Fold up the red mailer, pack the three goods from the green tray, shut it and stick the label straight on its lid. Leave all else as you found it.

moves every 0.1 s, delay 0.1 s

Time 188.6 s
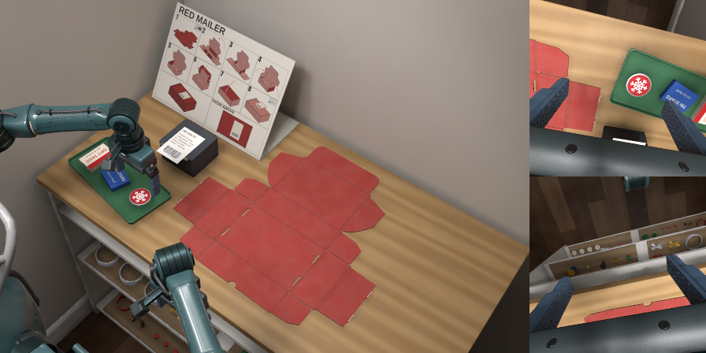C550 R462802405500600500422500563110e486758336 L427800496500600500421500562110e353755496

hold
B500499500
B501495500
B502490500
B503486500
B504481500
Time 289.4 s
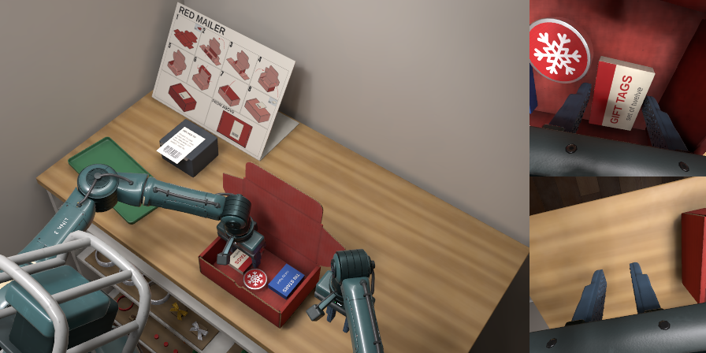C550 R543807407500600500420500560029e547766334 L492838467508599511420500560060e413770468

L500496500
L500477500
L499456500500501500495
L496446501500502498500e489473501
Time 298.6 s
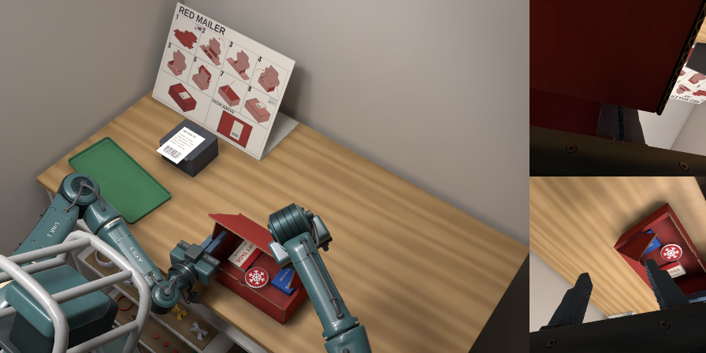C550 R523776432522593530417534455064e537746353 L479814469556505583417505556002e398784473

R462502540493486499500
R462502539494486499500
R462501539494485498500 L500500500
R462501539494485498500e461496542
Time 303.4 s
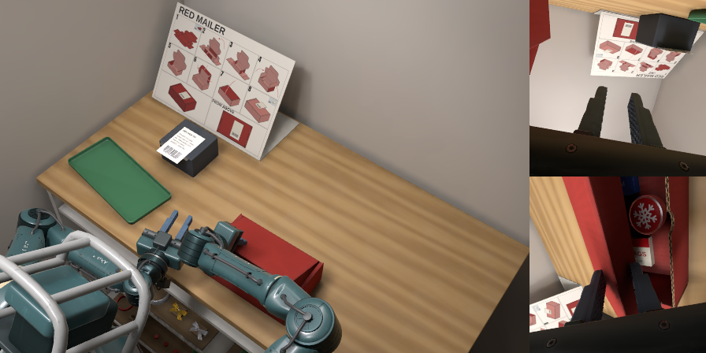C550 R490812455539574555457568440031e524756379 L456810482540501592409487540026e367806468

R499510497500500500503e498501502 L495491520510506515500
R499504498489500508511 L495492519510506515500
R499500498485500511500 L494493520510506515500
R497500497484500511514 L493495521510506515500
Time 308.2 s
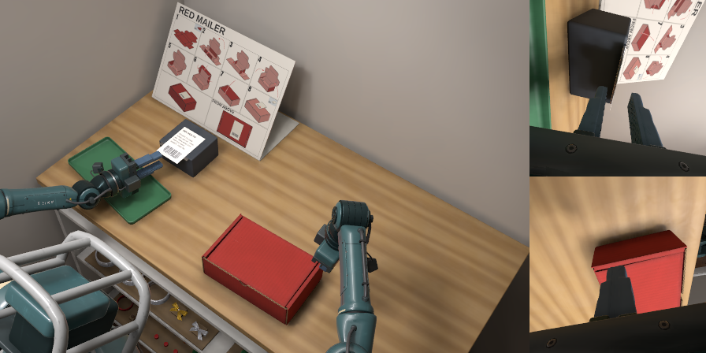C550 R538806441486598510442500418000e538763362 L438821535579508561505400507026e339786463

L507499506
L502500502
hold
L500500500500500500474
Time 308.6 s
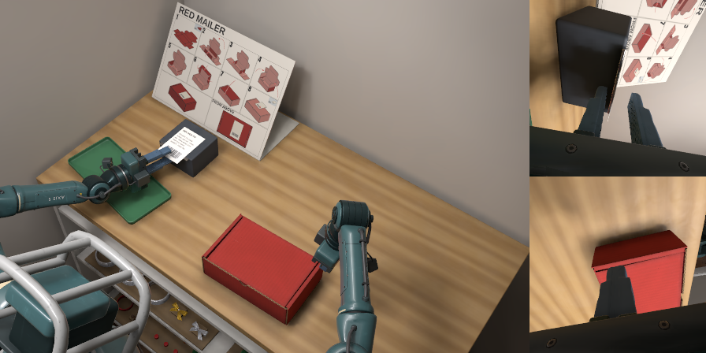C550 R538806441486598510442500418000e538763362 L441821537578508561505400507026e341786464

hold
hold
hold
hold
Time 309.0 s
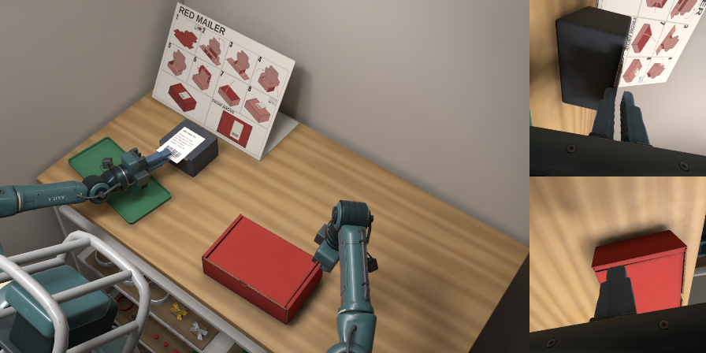C550 R538806441486598510442500418000e538763362 L441821537578508561505400507004e341786464

L500500500
hold
hold
L499498499
L498488497
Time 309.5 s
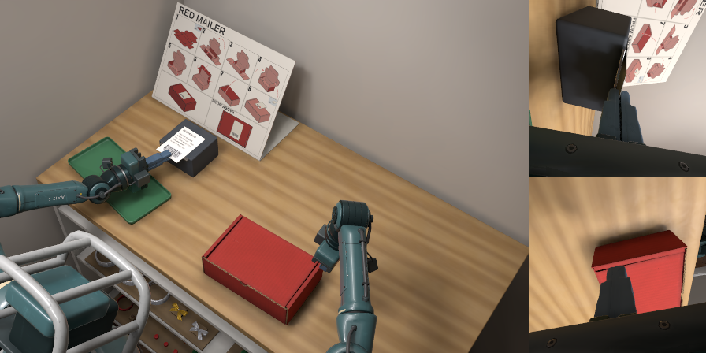C550 R538806441486598510442500418000e538763362 L441821537578508561505400507000e341786464

L493477493
L483468487
L476465481
L477464474
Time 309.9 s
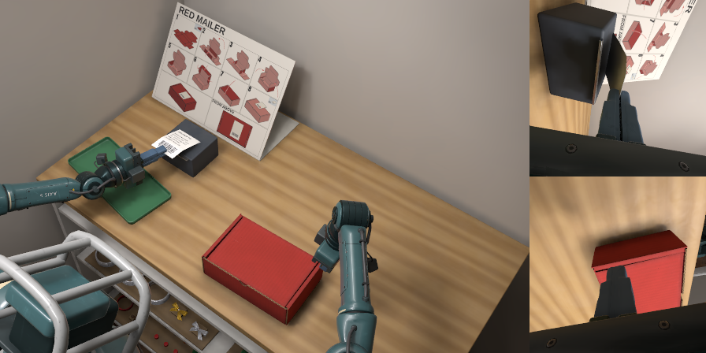C550 R538806441486598510442500418000e538763362 L436810533578508562505400507000e331781458

L486469469500500500500
L507482465499499500500
L527495463499499501500
L537502461498500502500
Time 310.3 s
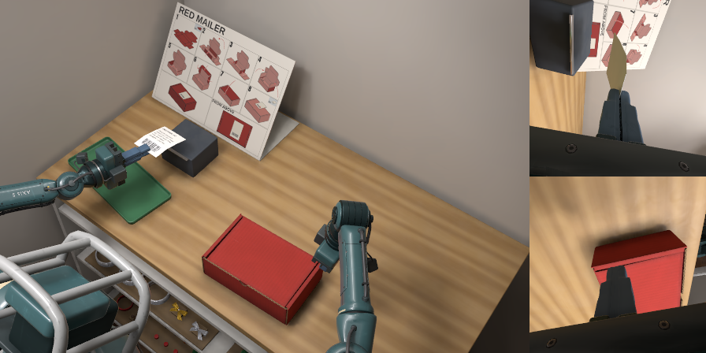C550 R538806441486598510442500418000e538763362 L434800519578509562505400508000e326778453

L538502461
L538502461499499501500e525501521
L538502461498499501500e531500523
L539501461e536500524
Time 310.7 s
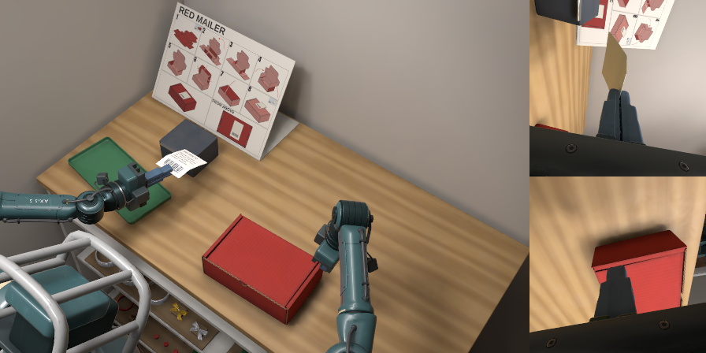C550 R538806441486598510442500418000e538763362 L448800504577511562507401510000e333779459

L539502462499500501500
L540502463498499501500
L541502462
L539502461498500500500e557505516
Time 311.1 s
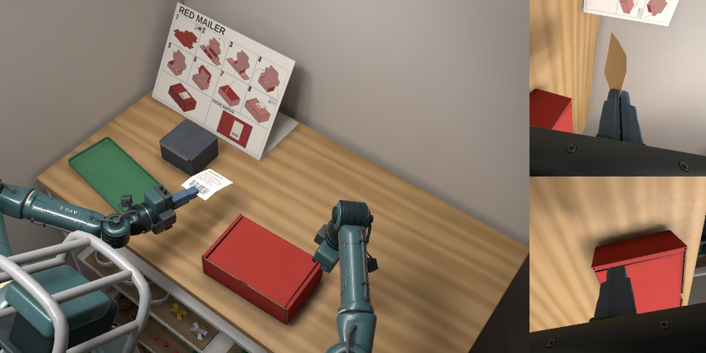C550 R538806441486598510442500418000e538763362 L465801487577514563509401512000e351780469

L537501460498500501500e559505511
L536501459498499501500e561505507
L535502459e563506501
L536502459499499501500e563506496
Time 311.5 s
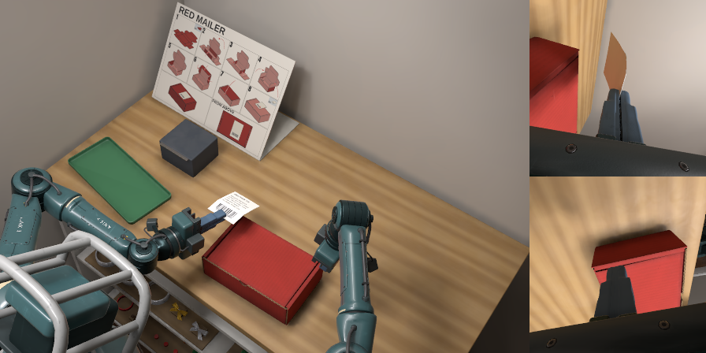C550 R538806441486598510442500418000e538763362 L484802468576517563510402515000e383783475

L537502459498499501500e563506490
L537501459498500501500
L534502463498500501500
L521501477
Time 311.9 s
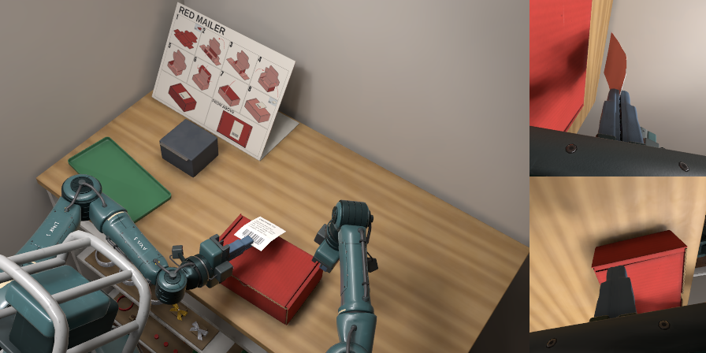C550 R538806441486598510442500418000e538763362 L500803451575519563511402517000e409786469

L508500492
hold
hold
R486503512 L499509497
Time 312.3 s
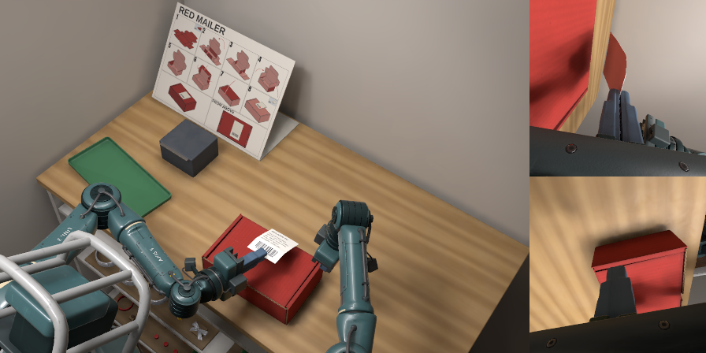C550 R538806441486598510442500418000e538763362 L503803447575520563512402517000e412786468

R472506524 L498517494
R465507529 L497521494
R466507527500499500500 L496521494e503510496
R467507527 L496520494e503509496
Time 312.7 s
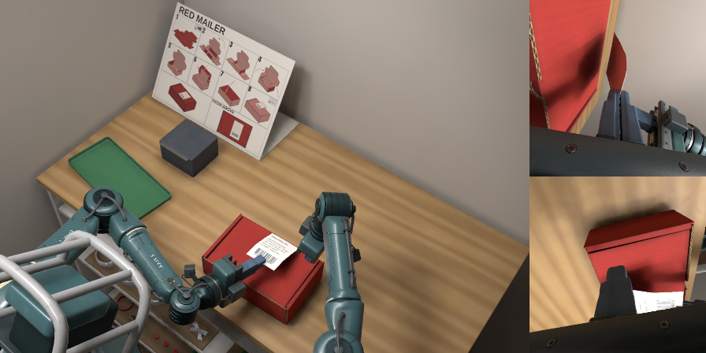C550 R527808450486598510442500418000e532765372 L502810445575520563512402517000e412791467

R468510527 L497518495
R473520522e483506522 L498511497
R479529516e488509515
R488528508e495511507
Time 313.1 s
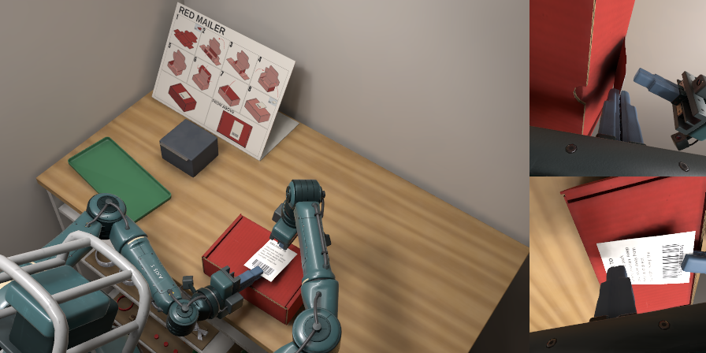C550 R515813460486598510443500418000e525766380 L501816443575520563512402517000e413794466

R496521503e500512501 L500499500500500500512
R500511500e501506501
L500500499
R501508499499499500500
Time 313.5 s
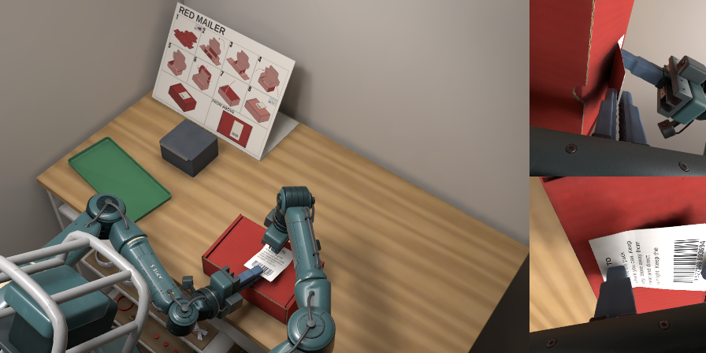C550 R512821462486598510443500418000e524769382 L501815443575520563511402517012e413794466

L499500499
L493498494
R501507499 L486495489
R500500498 L483493486
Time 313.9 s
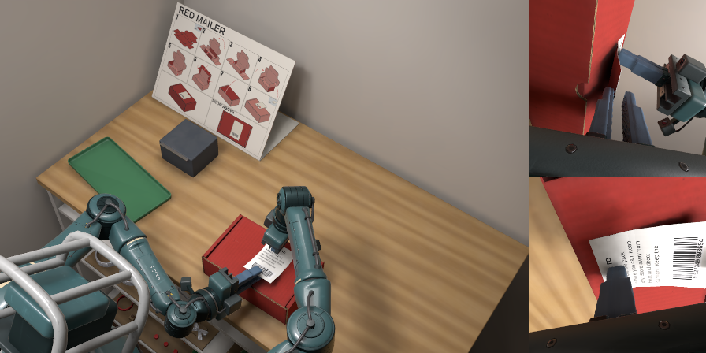C550 R512821462486598510444500417000e524769382 L500815441575520563511402517012e413794466

R498494495 L484493487500499500500
R490492484 L490496491
R483495475
R488506481 L500500500
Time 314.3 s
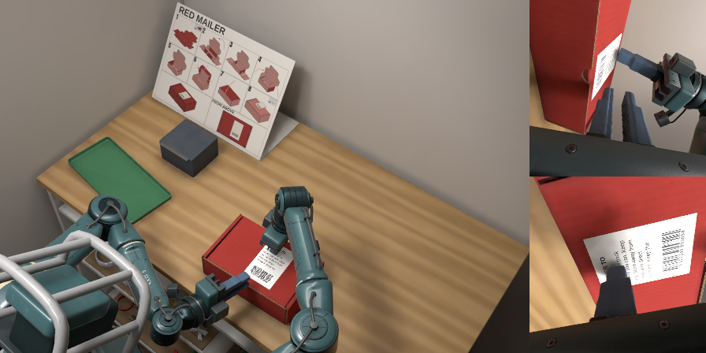C550 R509819457486598510444500417000e528768377 L493813436575520564511402517012e413795465

R496514493
R500512499
R499506500
R499499499
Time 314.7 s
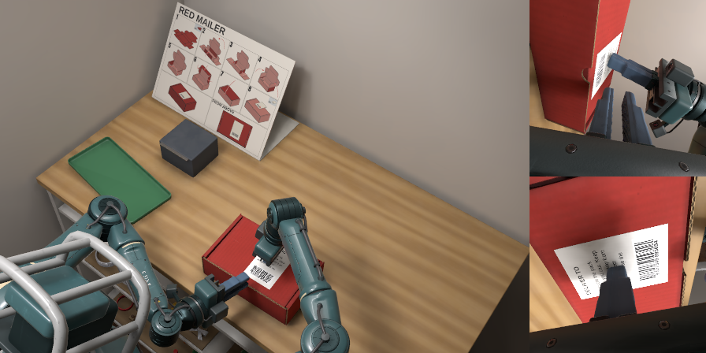C550 R507821454486598510444501417000e530769376 L493812436575520564511402517012e413795465

R496493495
R489491484500500500500e508492488
R483495475e512493483
R488507481e509499487
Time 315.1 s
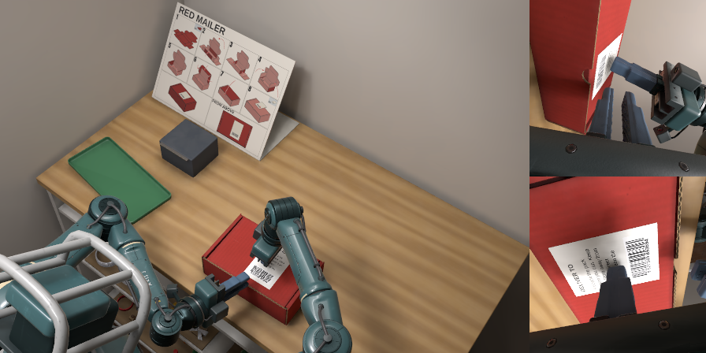C550 R505819451486598510444500417000e531768374 L493813436575520564511402517012e413795465

R496514493e504506495
R500511500
R500503500
R502487499
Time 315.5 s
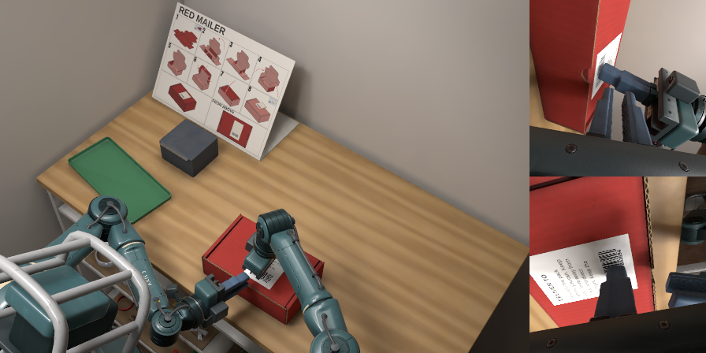C550 R501821446486598510443501417000e534768371 L493812436575520564511402517012e413795465

R506469497499500500540
R517463492500500500540
R529471485500500500540 L500498500500500500538
R537478482500500500539e512490476 L503489500e503491501
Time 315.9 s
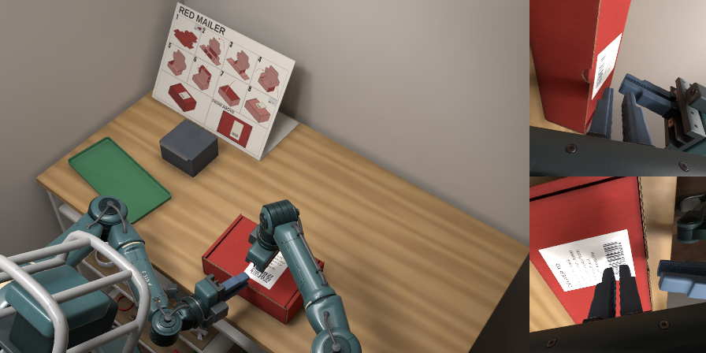C550 R506810443486599510444500417016e536763366 L493813436575520564511402517013e413795465

R538481481e511491476 L505478501e504486502
R538482480e510494477 L506473501e505485501
R538483480e509496478 L506475501e504486502
R538482480e507495479 L504484500
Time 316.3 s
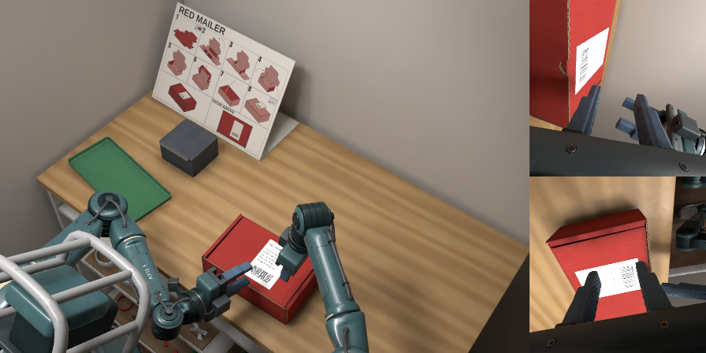C550 R523801435486599510443500418050e540760356 L495803436574520564511402517049e415788466

R536483481e505494482
R522490489500500500500
R507497496
R500500500
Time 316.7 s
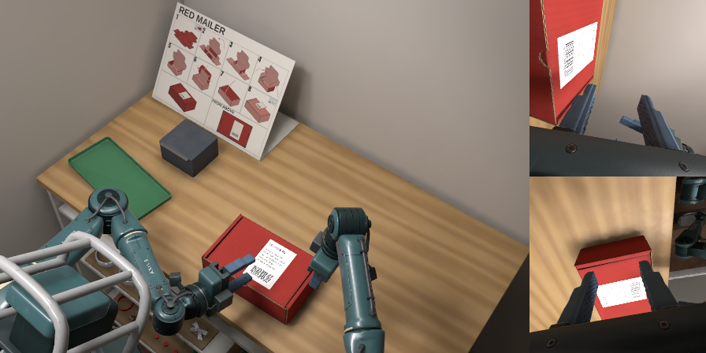C550 R535796429486598510443500418050e542759351 L496801436574520564512402517050e416788466

hold
hold
hold
hold
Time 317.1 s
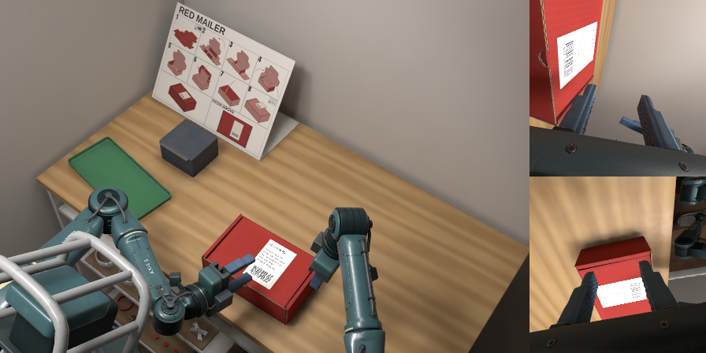C550 R535796429486598510443500418050e542759351 L496801436575520564511402517050e416788466

hold
hold
hold
hold
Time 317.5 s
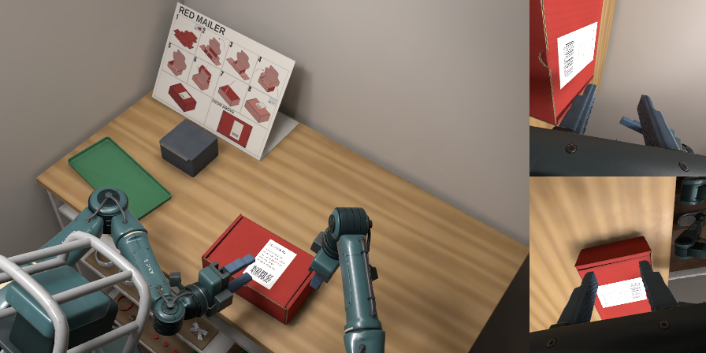C550 R535796429486599510443500418050e542759351 L496801436575520564511402517050e416788466

done
